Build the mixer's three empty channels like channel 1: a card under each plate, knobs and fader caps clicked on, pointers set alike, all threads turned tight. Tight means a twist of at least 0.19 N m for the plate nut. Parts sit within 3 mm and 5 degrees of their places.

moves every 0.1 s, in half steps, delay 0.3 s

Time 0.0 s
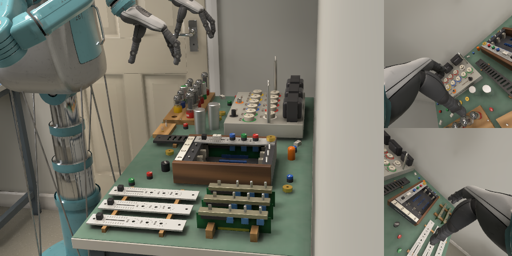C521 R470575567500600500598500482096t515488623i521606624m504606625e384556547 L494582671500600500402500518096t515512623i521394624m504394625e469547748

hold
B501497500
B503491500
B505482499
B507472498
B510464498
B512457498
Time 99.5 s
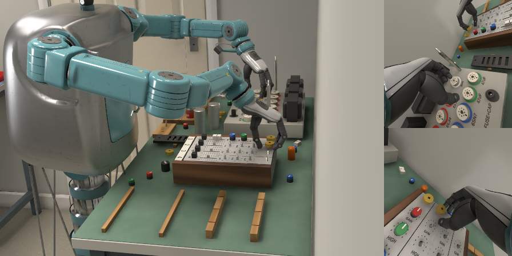C521 R543642577500600500598500478027t515526624i524569626m507567625e480585520 L544630660500600500433500574044t515483624i524424626m507423625e475583725

R498500542t504503500e510494535
R489500535t506507500e505496522
R479500511
R474500489t501501500
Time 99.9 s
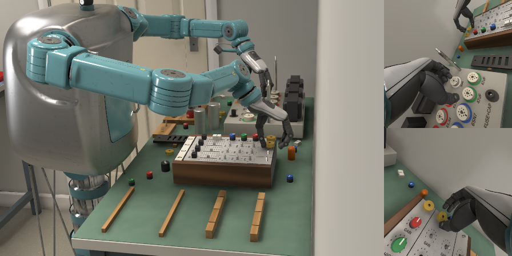C521 R547642581499600500598501478032t510520625i524567626m507568625e482585526 L544630660500600500433500574044t515483624i524424626m507423625e475583725

R479500470
R486502460t499499500m499496499
R499500461m499494499
R510500468i499495499
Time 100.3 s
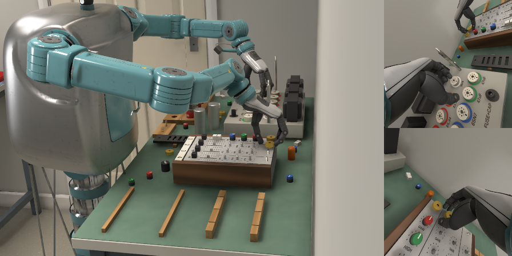C521 R544642584500600500598500478028t516527625i524568625m507571626e482585526 L544630660500600500433500574044t515483624i524424626m507423625e475583725

R521500489m500499500
R527500508m500501500
R523500529i500500501
R512500540i500501500
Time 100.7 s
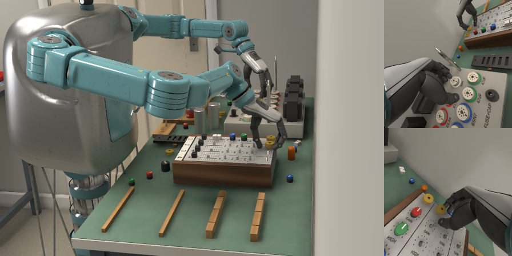C521 R543642577500600500598500478027t515526625i524569625m506567625e480585520 L544630660500600500433500574044t515483624i524424626m507423625e475583725

R498500542t505503499e509496533
R490500532t507507499
R479500511
R472500490t500501500
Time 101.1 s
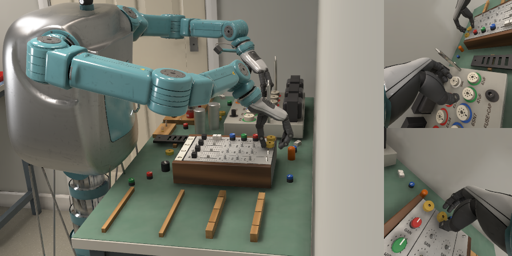C521 R547642581499600500598501478032t510520625i524568626m506568625e482585526 L544630659500600500433500574044t515483624i524424626m507423625e475583725

R477500471
R486502460m500496499
R499502461
R510502466i499495500m500496499
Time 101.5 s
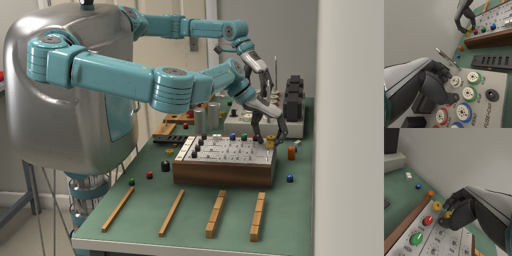C521 R544642584500600500598500478028t516527624i524568625m506571626e482585526 L544630660500600500433500574044t515483624i524424626m507423625e475583725

R509500481m500499500
hold
Ri500500499m500501500
Ri500501500
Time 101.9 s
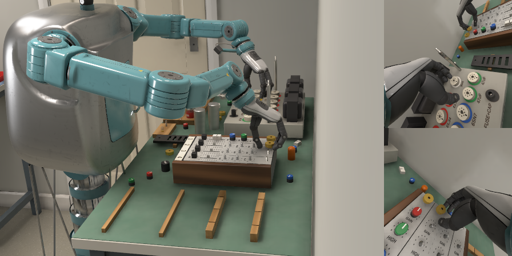C521 R543643577500600500598500478027t515526624i524569625m506567625e480585520 L544630660500600500433500574044t515483624i524424626m507423625e475583725

R502500499i500501500
R513500505
R524498516
R521498530
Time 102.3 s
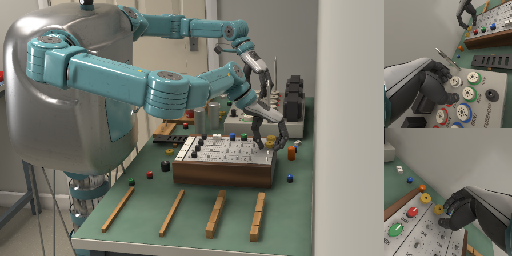C521 R543642576500600500598500478027t515526624i524568625m506568625e480585519 L544630660500600500433500574044t515483624i524424626m507423625e475583725

R512500540e512494540
R498500542
R488498533t507507500
R479500511
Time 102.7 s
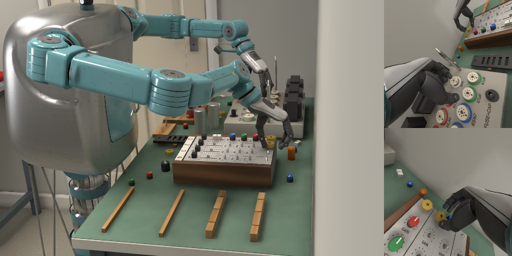C521 R547642579499600500598501478032t510521624i524568625m506568625e481585524 L544630660500600500433500574044t515483624i524424626m507423625e475583725

R474500489t501501500
R477502471t499499500
R486502460
R499502461m500494499
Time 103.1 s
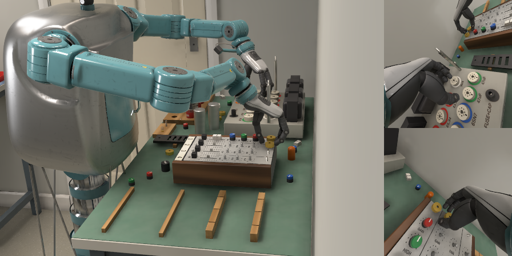C521 R544642585500600500598500478027t516527624i524568625m506569625e482585528 L544630660500600500433500574044t515483624i524424626m507423625e475583725

R510502468
R521500489i499495499m500499500
R527500508i500498500m500501500
R523500529i500499500
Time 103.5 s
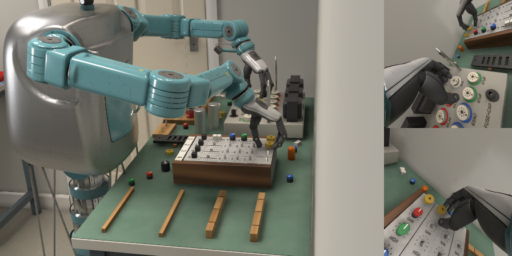C521 R543642577500600500598500478028t515526624i524570626m506568625e480585520 L544630660500600500433500574044t515483624i524424626m507423625e475583725

R512500540i500501500
R498500542t504503500e509496533
R489498537t508507500
R479500513
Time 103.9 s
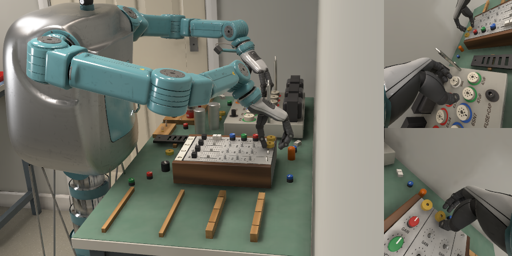C521 R547642579499600500598501478031t509521625i524567625m507568625e481585524 L544630660500600500433500574044t515483624i524424626m507423625e475583725

R472500490t501502500
R476500469t499500500
R486502460
R499502461m499494499
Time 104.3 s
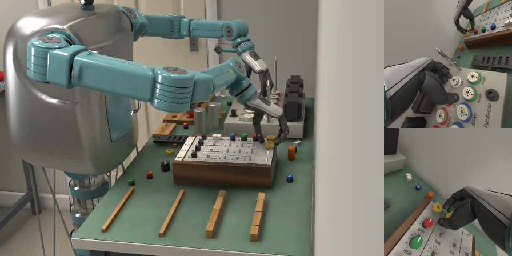C521 R544642585500600500598500478027t516527625i524568625m507569625e482585528 L544630660500600500433500574044t515483624i524424626m507423625e475583725

R510502468498496501500t500499500i499495500m499495499
R513500495500466500500m500499500
R511500517500436500500e494486474
R506500524500420500500i500500499e493484473
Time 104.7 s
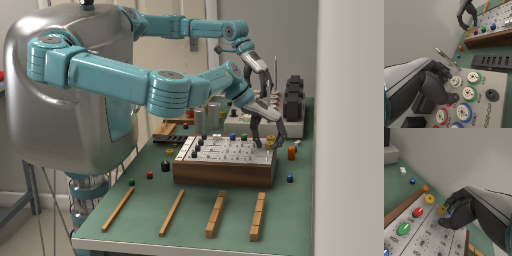C521 R543642577500600500598500479027t515526625i524570625m506568625e480585520 L544630660500600500433500574044t515483624i524424626m507423625e475583725

R502500516500424500500m500501500e495486478
R503498507502452499500i500501500
R503498501502482499500
hold
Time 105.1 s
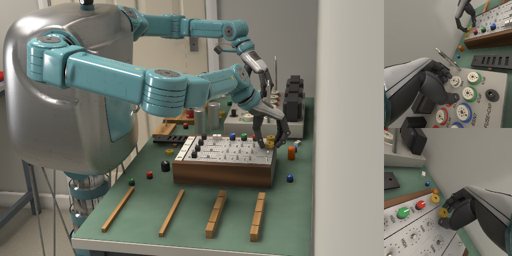C521 R544642580500600500597500524026t515526625i524567625m506567625e479583516 L544630660500600500433500574044t515483624i524424626m507423625e475583725

hold
hold
hold
R499502498
hold
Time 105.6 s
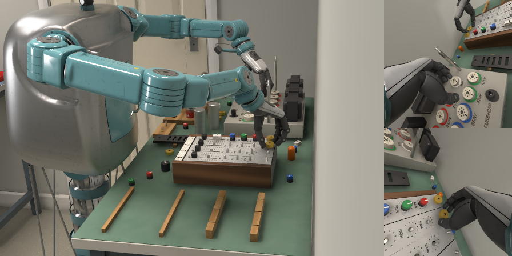C521 R545642581500600500592500538027t515526625i524568626m506568625e478582514 L544630660500600500433500574044t515483624i524424626m507423625e475583725

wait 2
R499500503t500506500i500494500m500495500
R497500503500502500500t500511500i500488500m500489500
R499500503500514500500t500508498i500496499m500497499
R501500502500528500500t502517494i499493497m500494497
R501500502500534500500t504527489i498489495m499490494
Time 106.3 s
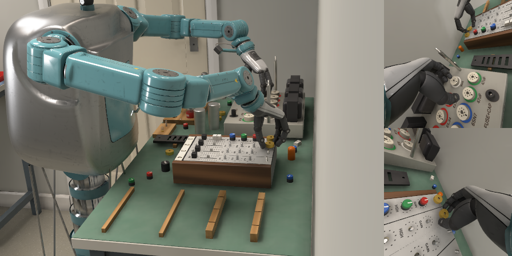C521 R545642580500600500593500538025t515527625i524567626m506567625e478582514 L544630660500600500433500574044t515483624i524424626m507423625e475583725

R501498502500534500500t505528488i498488495m499488494
R503498501500536500500t505528488i497487495m499487494
R503498501500536500500t506528489
R502498499499536498500
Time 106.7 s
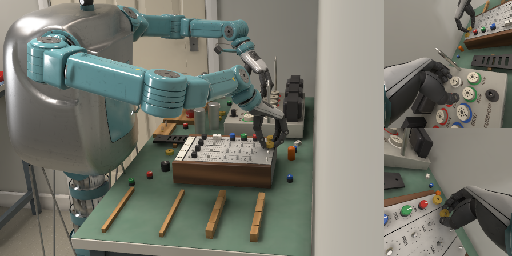C521 R544643581500600500598500522016t513531624i524562625m506563625e479583516 L544630660500600500433500574044t515483624i524424626m507423625e475583725

R502498499499536498500i498487496e509498527
R502498499500536500500
R502498499498534501500
R502498499498534501500
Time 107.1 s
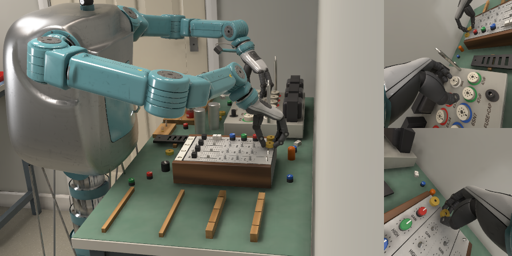C521 R544643581500600500600500496016t513532624i523562625m506563624e480585520 L544630660500600500433500574044t515483624i524424626m507423625e475583725

R502498499500536500500
R502498499500536500500t509528488
R501498497500534500500
R501498497500522500500
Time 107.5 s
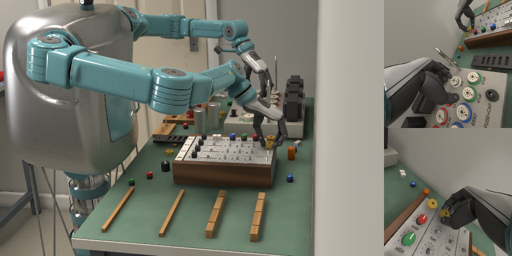C521 R544643581500600500596500471015t512532624i524562625m506563624e482585526 L544630660500600500433500574044t515483624i524424626m507423625e475583725

hold
Rt511528489i497487495
hold
Rt512528489
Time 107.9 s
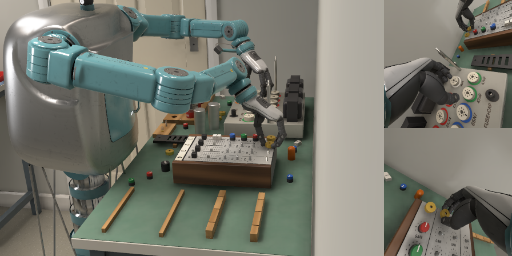C521 R544643581500600501587500451015t511532623i525562625m506563624e483586532 L544630660500600500433500574044t515483624i524424626m507423625e475583725

hold
hold
R502498499500512500500t513529488
R502498499500522500500
R502498499500526500500
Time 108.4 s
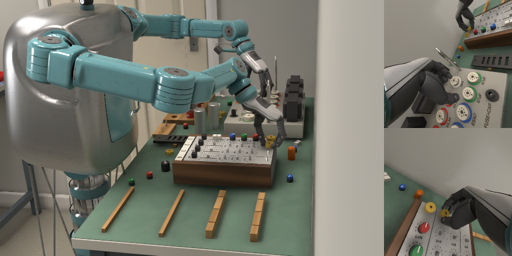C521 R544643581500600500587500451015t511532624i525562625m506563624e483586532 L544630660500600500433500574044t515483624i524424626m507423625e475583725

R502498499500528500500e505494528
R502498499498528501500i496486494m500488495
R503498501500526500500
R503498501500516500500
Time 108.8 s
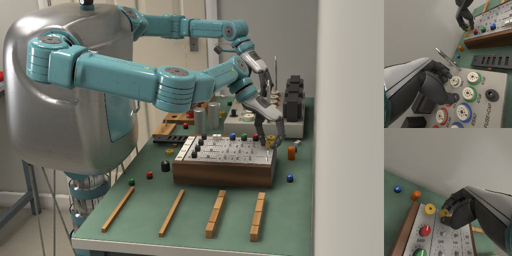C521 R544643581500600501580500440015t512532624i525562625m506562624e483587535 L544630660500600500433500574044t515483624i524424626m507423625e475583725

Rt514529488i497485495m500490496
R503498501500502500500
hold
Rt515530487
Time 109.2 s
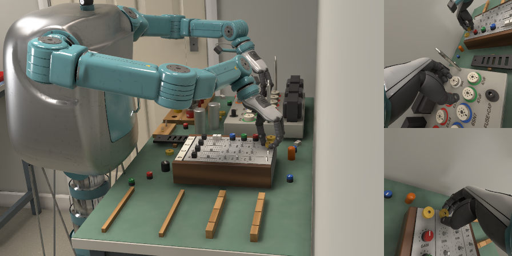C521 R544643581500600500569500428015t511532624i524563625m506561624e484586540 L544630660500600500433500574044t515483624i524424626m507423625e475583725

hold
hold
R500500500
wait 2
R503500501
R500500500500500500500t515530487i497483494
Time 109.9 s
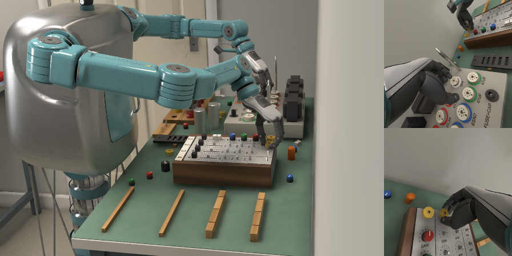C521 R544643581500600500568500427015t512532624i524563625m507561624e484587540 L544630660500600500433500574044t515483624i524424626m507423625e475583725

hold
hold
hold
Rt510522492i498488496m499495498
Rt502506498i500496499m500502501
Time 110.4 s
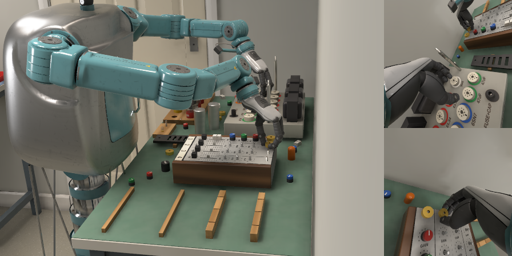C521 R544643580500600500569500427015t514532624i524563625m507560624e484587540 L544630660500600500433500574044t515483624i524424626m507423625e475583725

Rt498499500i501500500m500505502
Rt499498500i500501500m501505502
Rt500498500i500502500m501505501
Rt501499500i500502500m500504500
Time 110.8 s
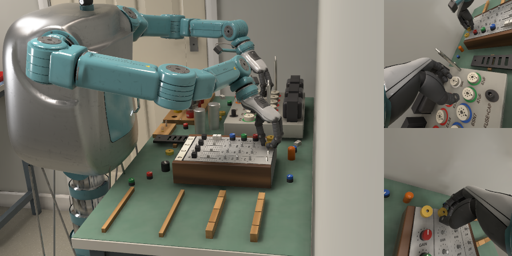C521 R543643580500600500568500427014t515532624i523564626m506556622e484587539 L544630660500600500433500574044t515483624i524424626m507423625e475583725

Rt501495500i500505500m500507500
Rt501495500i500503500m500507501
Rt501497500m500505501
hold
